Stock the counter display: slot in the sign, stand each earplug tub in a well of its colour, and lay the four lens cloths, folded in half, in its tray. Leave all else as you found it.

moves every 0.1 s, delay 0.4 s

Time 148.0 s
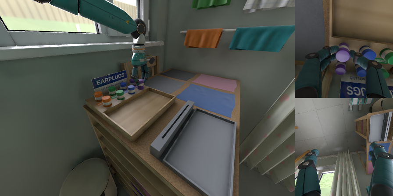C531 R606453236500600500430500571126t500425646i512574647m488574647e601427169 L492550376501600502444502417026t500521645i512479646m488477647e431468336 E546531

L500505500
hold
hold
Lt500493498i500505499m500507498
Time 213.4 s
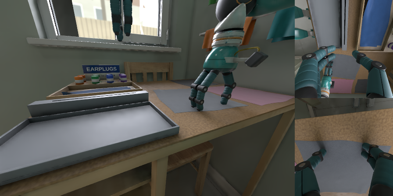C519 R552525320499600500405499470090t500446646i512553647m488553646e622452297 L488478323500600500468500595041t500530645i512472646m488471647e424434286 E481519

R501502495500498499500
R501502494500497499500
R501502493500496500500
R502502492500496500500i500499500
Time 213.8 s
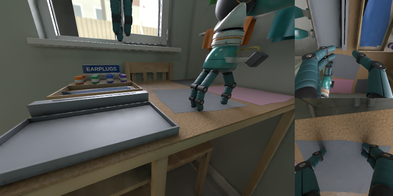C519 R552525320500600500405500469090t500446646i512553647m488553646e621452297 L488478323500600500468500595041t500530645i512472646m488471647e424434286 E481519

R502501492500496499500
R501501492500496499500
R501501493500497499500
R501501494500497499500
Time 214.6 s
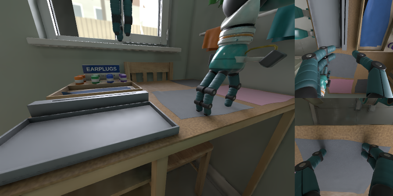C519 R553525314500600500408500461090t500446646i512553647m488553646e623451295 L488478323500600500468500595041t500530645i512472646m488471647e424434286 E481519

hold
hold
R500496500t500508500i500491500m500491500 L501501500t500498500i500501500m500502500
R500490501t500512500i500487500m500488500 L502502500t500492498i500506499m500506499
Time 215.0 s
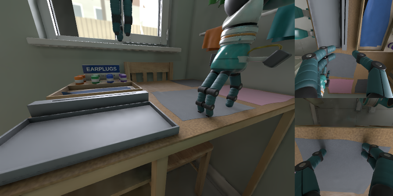C519 R553525313500600500409500459090t500446646i512553646m488553646e623450295 L488478323500600500468500595041t500530645i512472646m488471647e424434286 E481519

R501485504500499500500i500488500m500488500 L504504501t500497500i500502500m500502500
R502482506500497500500t500506499i500488500m500488500 L506506501t500501500
R504486508500492500500t500504500i500488500m500488500 L509509502500501500500t500503501
R505492509500486500500t500504500i500488500m500488500 L513512503
R506495511500484500500t500510500i500495500m500495500 L515514504i500499500
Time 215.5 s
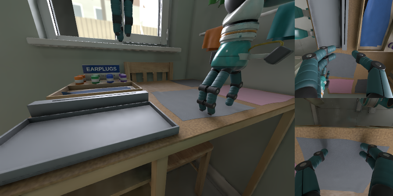C519 R553523313501600500409501459076t500452646i512546646m488546646e623450295 L489479323500600500468500595037t500527645i512473646m488473646e424434286 E481519

R507496512500483500500t500512500i500495500m500495500 L515514503500501500500
R507496513500483500500t500502500 L515513503
R507496512500483500500t500509498i500489498m500489498 L515514503
R507496512500483500500t500503500i500499500m500499500 L515514503
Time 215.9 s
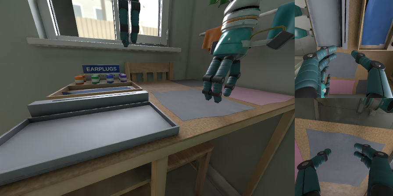C519 R554517317501600500415500448055t500459646i512532646m488532647e623447293 L493483324500600500469500595037t500528645i512474646m488474646e427436287 E481519

R507496512500483500500t500513497i500493498m500493498 L515514503500501500500
R507496512501484500500t500500501i500504501m500504501 L515514504
R507496512501484500500 L515514503500501500500
R507496513500483500500 L515514503
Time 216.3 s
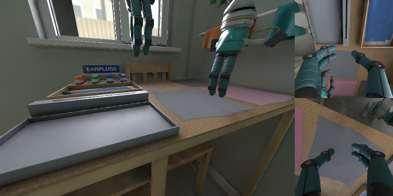C519 R557515322500600500431500428040t500468645i512525646m488526646e624446291 L499489325500600500470500595037t500528645i512473646m488474646e433439290 E481519

R507496512500483499500 L515514503
R507496512500483500500 L515514503500501499500
R507496512500483500500 L515513503
R507496512500484500500 L515513503501501500500
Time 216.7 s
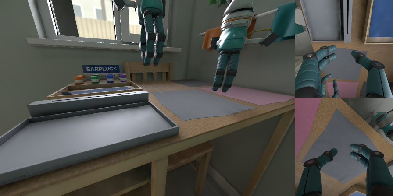C519 R561513327500600500451500413034t500474645i512525646m488525646e624445290 L506495326500600500471500596037t500528645i512473646m488474646e439443291 E481519

R507497512500484500500 L515514503
R506498512501483500500 L514515503500501500500
R505501511501483500500 L513515503
R506506510500484500500 L512517503
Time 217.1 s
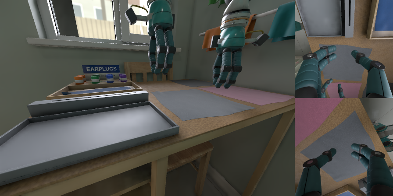C519 R564512332500600500473500404038t500472646i512527647m488527647e624446290 L512501327500600499472501596037t500528645i512473646m488474646e446446292 E481519

R506510510500485500500 L511520503
R504513508500487500500 L509520503
R503514506500490500500 L507517502
R503512504501493499500e498499502 L505513501
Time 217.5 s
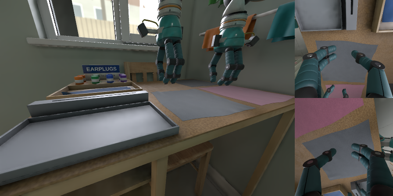C519 R567511338500600500501500400038t500472646i512527647m488527647e624446291 L519508328500600500474500596037t500528645i512473646m488474646e453450293 E481519

R502508503501495500500e499499501 L504509500
R500503501500497500500 L501505500
L500501501
hold
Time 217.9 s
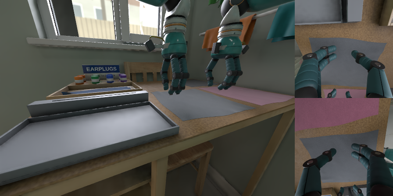C519 R569516341500600499521499402038t500472646i512527647m488527647e624448292 L523516329500600500474500596037t500528645i512473646m488474646e457455293 E481519

hold
R500501501 L500501500
R500503501 L499503500
R500505500 L499505501499501500500
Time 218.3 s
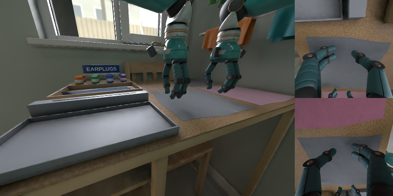C519 R569519342500600499526499403038t500472646i512527647m488527647e623448293 L524519330500600500474500596037t500528645i512473646m488474646e458456293 E481519

R500507500499501500500 L498505502
R500508501 L498506501499501500500
R500509501499501500500 L498507501
R500508501 L499507501
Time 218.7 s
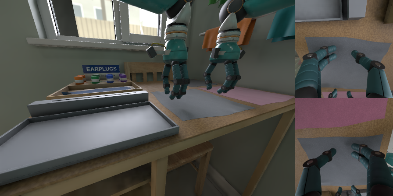C519 R569519342500600499526499403038t500472646i512527647m488527647e623449293 L524519330500600500474500597037t500528645i512473646m488474646e458457293 E481519

R501507500 L500507501
R501506500 L500506500
R500505500 L500505500
R499503500 L500503500
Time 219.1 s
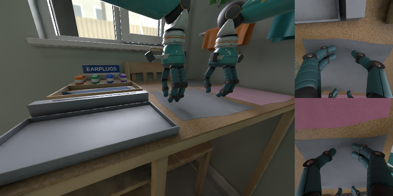C519 R569523342500600498525498403038t500472646i512527647m488527647e623450294 L523522330500600498475502597037t500528645i512473646m488474646e458458293 E481519

R500503500 L500503500
R500503500 L500503500499501500500
hold
hold
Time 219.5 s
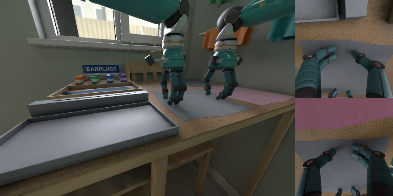C519 R570525343500600498525498403037t500472646i512527647m488527647e623451295 L523524331500600499475501597037t500527645i512473646m488474646e458460293 E481519

Rt500504500i500496500m500496500 Lt500497500i500504500m500504500
Rt500505500i500495500m500495500 Lt500496500m500505500
Rm500495500 Li500505500
Rt500505500i500495500m500495500 Lt500496500i500504500m500505500
Rt500505500i500495500m500495500 Lt500496500i500504500m500505500
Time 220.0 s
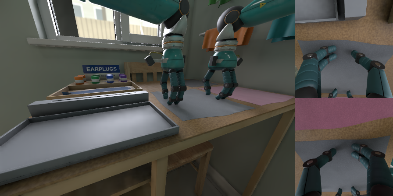C519 R570525343500600499524499403037t500472645i512527646m488527647e623451295 L523524331500600499476501597036t500527645i512473646m488474646e458460293 E481519

Rt500505500i500495500m500495500 Lt500496500i500504500m500505500
Rt500505500i500495500m500495500 Lt500496500i500504500m500505500
Rt500505500i500495500m500495500 Lt500496500i500505500m500505500
Rt500505500i500495500m500495500 Lt500496500i500505500m500505500
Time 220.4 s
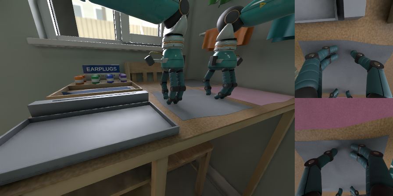C519 R569525343500600499524499403029t500476646i512523646m488522647e623451295 L523524331500600499476501597029t500525645i512478646m488479646e458460293 E481519

Rt500506500i500495500m500494500 Lt500496500i500505500m500505500
Rt500506500i500495500m500494500 Lt500496500i500505500m500505500
Rt500501500i500495500m500494500 Lt500501500i500505500m500505500
Ri500495500m500493499 Lt500501500i500505500m500505500
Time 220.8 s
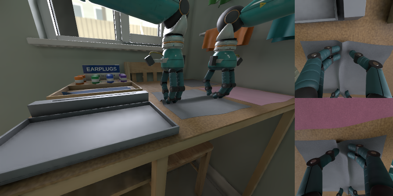C519 R569525343500600499525499403019t500480646i512517647m488516647e623451295 L523524331500600499476501597021t500522645i512483646m488485647e458460293 E481519

R500504500499500499500i500495500m500493499 Li500505500m500505500
Ri500495500m500494500 Li500505500m500505500
Rt500499500i500495500m500495500 Li500505500m500505500
Ri500495500m500495500 Li500505500m500506500
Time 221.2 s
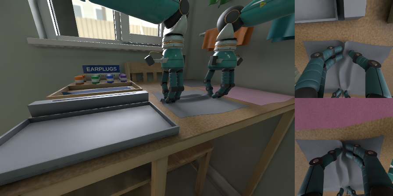C519 R569525343500600499525499403010t500485646i512512647m488511647e623451295 L523524331500600499476501597014t500520645i512488647m488491647e458460293 E481519

Ri500495500 Li500505500
Rt500501500i500499500m500499500 Li500503500m500501500
Rt500505499i500498499m500497499 Lt500496499i500502499m500503499
Rt500508497i500495497m500495497 Lt500492498i500504498m500505497
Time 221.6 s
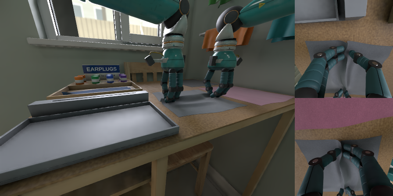C519 R569525343500600498524498403005t500484645i512507647m488505647e623451295 L523524331500600499476501597010t500521645i512493647m488495647e458460293 E481519

Rt500508497m500494497 Lt500492498i500504498
R501503500i500495498 Lm500504498
Lt500494498
Rt500506498 Li500504498
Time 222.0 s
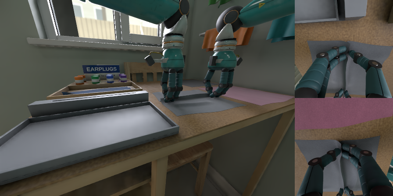C519 R569525343501600498525498403002t500484645i512504647m488502647e623451295 L523524331500600499476501597005t500521645i512498646m488499647e458460293 E481519

hold
Lt500496499
hold
hold
hold
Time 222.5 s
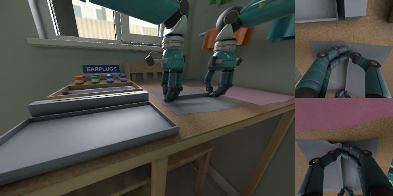C519 R569525343500600498525498403000t500486644i512503646m488501646e623451295 L523524331500600498476502597000t500516644i512499646m488502645e459460293 E481519

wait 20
Rt500511496i500492496m500491496 Lt500492498i500507497m500507497
Rt500517493i500487494m500487493 Lt500486494i500511494m500512493
Rt500517492 Lt500485494i500512494
Rm500487493 Lm500512493
Rm500486493
Ri500487494
hold
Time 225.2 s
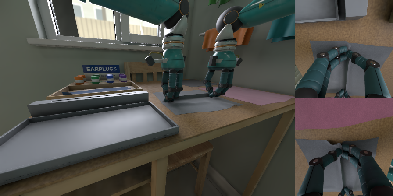C519 R569525343500600498525498403000t500487644i512502646m488501646e623451295 L523524331500600498476502597000t500514643i512500645m488502645e459460293 E481519

R501499501 L499499500
R501496501 L499496501
R501491501t500517492 L499491501i500512494
R500487500i500489494 L499487500
R501484499501500500500 L499484499501499500500
R501482500i500489494 L500483500
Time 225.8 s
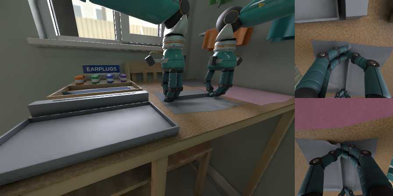C519 R569525343501600498525498403000t500487644i512501646m488500646e623451295 L523524330500600498476502597000t500514643i512500645m488502645e459460293 E481519

R501481500 L500482500
R501481500 L499482500500500500500
R501481500501500500500 L499481500501500500500
R501481500 L500482500
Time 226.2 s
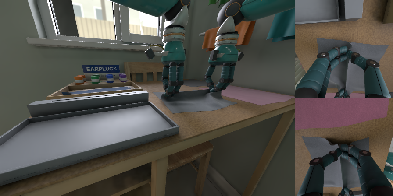C519 R569520342500600498525498403000t500488644i512500645m488500646e623449294 L523519330500600499475501597000t500514644i512501645m488502645e458457293 E481519

R501481500 L500482500
R501481501 L500482500
R501481500 L499482500
R501481500 L499482500
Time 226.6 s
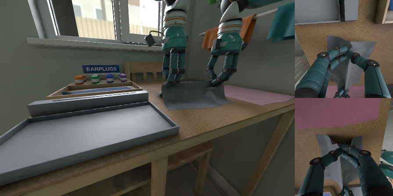C519 R565513341500600500527500404000t500488644i512500645m488500646e620449292 L519513328501600500473500596000t500514644i512501645m488502645e454454289 E481519

R501481500 L499481500
R501482500 L499482500
R501482500 L500482500
R501481500 L500482500
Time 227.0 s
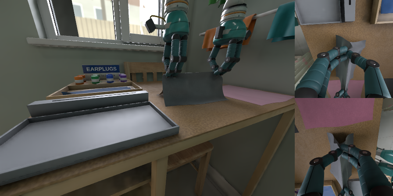C519 R569503343500600500525500403000t500488644i512500645m488500646e623446292 L523503330500600500475500597000t500514644i512501645m488502645e458448292 E481519

R500482500 L499482500
R500483500 L499483500
R501485500 L499486501
R501488500 L500489500
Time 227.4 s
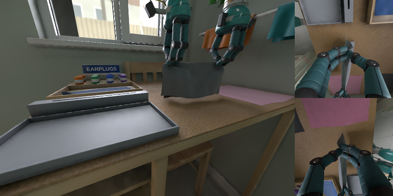C519 R569495343500600500525500403000t500488644i512500645m488500646e623445292 L523495330500600500475500597000t500514644i512501645m488502645e459444291 E481519

R501492500 L500492500
R501494500 L499494500
L499497500
hold
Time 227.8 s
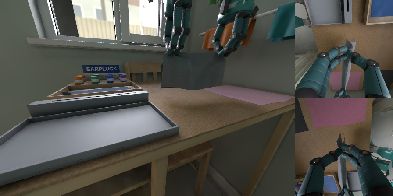C519 R569488343500600500525500403000t500488644i512500645m488500646e622445293 L523487331500600500475500597000t500514644i512501645m488502645e461440290 E481519

hold
hold
hold
hold
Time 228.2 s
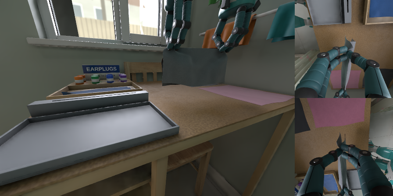C519 R569485342500600500525500403000t500488644i512500645m488500646e622444293 L523485330500600500475500597000t500514644i512501645m488502645e461439289 E481519

hold
hold
hold
hold
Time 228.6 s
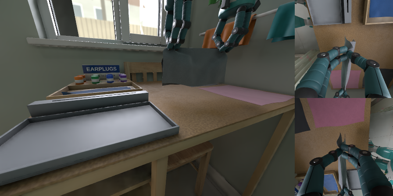C519 R569485342500600500525500403000t500488644i512500645m488500646e622445293 L523485330500600500475500597000t500514644i512501645m488502645e461439289 E481519

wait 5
R496499502501500500500 L495500502501500501500
R491499504 L490500503
R486499505502500501500e493500509 L485500505502499501500
R482499507502500501500 L481500506503499501500
R478498508503499501500 L477499507503499501500
R476498509503499501500 L474499508503499501500
R474498509504500501500 L473499508503499501500
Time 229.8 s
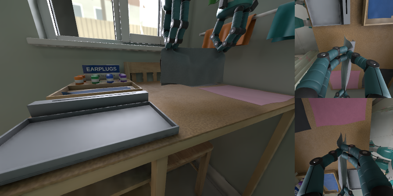C519 R567485343500600501525501403000t500488644i512500645m488500646e621445295 L521484331500600500475499597000t500514644i512501645m488502645e460438289 E481519

R474498509504500501500 L473499508503499501500
R475498509504499501500 L473499508503499501500
R475498510503500501500 L473499508503499501500e478495497
R474498510503500501500 L473499509504499502500
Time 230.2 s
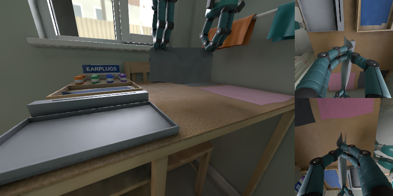C519 R558484347498600505526505404000t500488644i512500645m488500646e616447302 L512483334499600505474495596000t500514644i512501645m488502645e451437290 E481519

R474498510504499501500 L473499508504499502500
R474498509504499501500 L473499508503500501500
R474498509504500501500 L473499508503499501500
R475498510504500501500 L473499508503499501500
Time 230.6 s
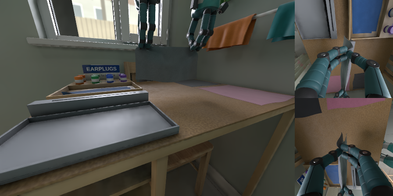C519 R547483351497599510527510404000t500488644i512500645m488500646e609449310 L501483338498599510473490596000t500514644i512501645m488502645e441436290 E481519

R475498510503500501500 L473499508503499502500
R474499509503500501500 L473500508503499502500
R474500510504499501500 L473500509504499501500
R474500510504499501500 L473501509504499501500
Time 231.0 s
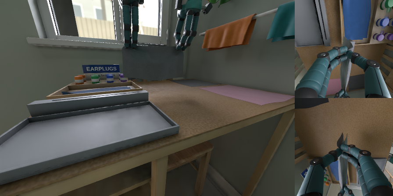C519 R535482356495599515528516405000t500488644i512500645m488500646e600451316 L490482342496599515473484595000t500514644i512501645m488502645e432435288 E481519

R475500509504500501500 L473501508503499501500
R475501509504500501500 L473502508503499502500
R474502510503499501500 L473503508503499502500
R474503510503499501500 L473504508503499501500
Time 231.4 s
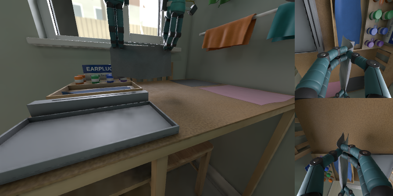C519 R524482360494598520529521406000t500488644i512500645m488500646e591452322 L478481346494598520472479594000t500514644i512501645m488502645e424435286 E481519

R474503510504500501500 L473503508503499501500
R475502510504500501500 L473503508503499501500
R475502510503499501500 L473504508503499502500
R474503509503499502500 L473504508503499502500
